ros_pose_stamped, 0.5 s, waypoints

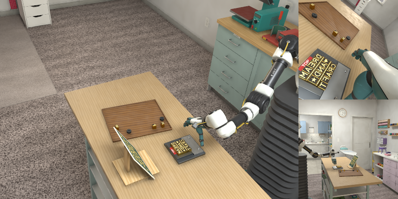R 555 -304 88, 5 -3 -100, -28 -96 2, 96, tips 15 -29 113, 21 123 113, 4 123 114, -12 124 110, -29 119 91. Base. Camera 1542 356 1204, -56 -56 -61, -73 68 4
pose: {position: {x: 0.5553, y: -0.3039, z: 0.0877}, orientation: {x: 0.990, y: -0.140, z: 0.029, w: 0.012}}
gripper: {position: 0.0960}
thumb: {thumb_x: 0.0152, thumb_y: -0.0292, thumb_z: 0.1126}
index: {index_x: 0.0213, index_y: 0.1229, index_z: 0.1132}
middle: {middle_x: 0.0040, middle_y: 0.1234, middle_z: 0.1144}
ring: {ring_x: -0.0122, ring_y: 0.1244, ring_z: 0.1104}
little: {little_x: -0.0288, little_y: 0.1187, little_z: 0.0907}
base: {forward: 0.0000, left: 0.0000, turn_left: 0.000}

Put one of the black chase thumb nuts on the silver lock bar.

pose: {position: {x: 0.5554, y: -0.3039, z: 0.0875}, orientation: {x: 0.990, y: -0.140, z: 0.028, w: 0.010}}
gripper: {position: 0.0725}
thumb: {thumb_x: 0.0165, thumb_y: -0.0123, thumb_z: 0.1227}
index: {index_x: 0.0154, index_y: 0.1059, index_z: 0.1238}
middle: {middle_x: 0.0059, middle_y: 0.0441, middle_z: 0.0785}
ring: {ring_x: -0.0097, ring_y: 0.0403, ring_z: 0.0675}
little: {little_x: -0.0212, little_y: 0.0383, little_z: 0.0610}
base: {forward: 0.0002, left: 0.0006, turn_left: 0.000}
